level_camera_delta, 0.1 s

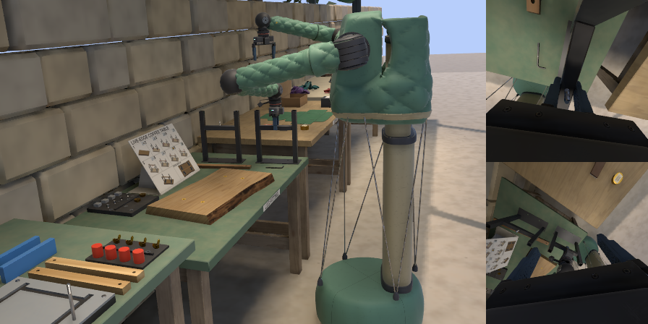R 112 200 2928, -1 100 0, 91 0 41, 110. L 150 568 2701, 0 100 0, 31 0 95, 25. Base. Camera 1491, -2 27 96, 100 6 0

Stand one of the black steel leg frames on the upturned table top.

R500500500 L500485499500504500475 B500500500
